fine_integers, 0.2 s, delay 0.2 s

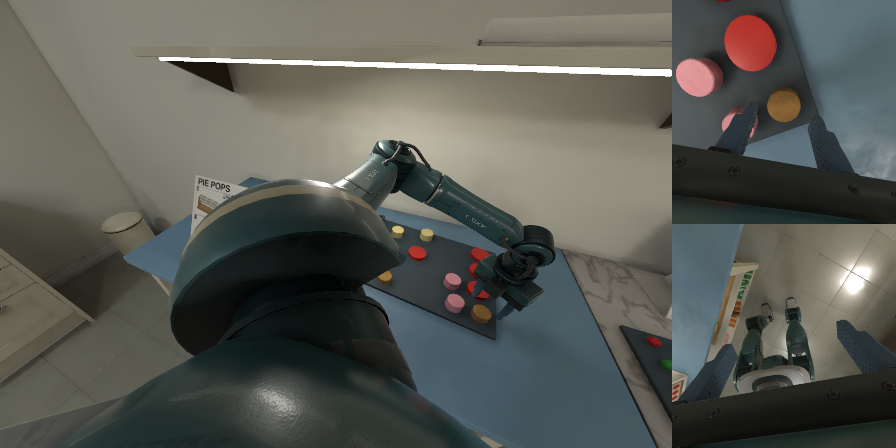R 327 -131 403, 0 0 -100, 0 -100 0, 110. L 494 288 74, 9 4 -100, 20 -98 -2, 57. Base. Head 75 39. Camera 51 83 571, 20 76 -62, 97 -25 0
32738,-13078,40324,-31396,8,-9,11000,49387,28782,7411,-30955,-3138,-1456,5682,0,0,0,13163,6741

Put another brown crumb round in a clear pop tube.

32705,-13059,40340,-31390,5,-6,11000,49553,28620,6994,-30994,-2952,-1465,5682,10,15,3,13136,6737
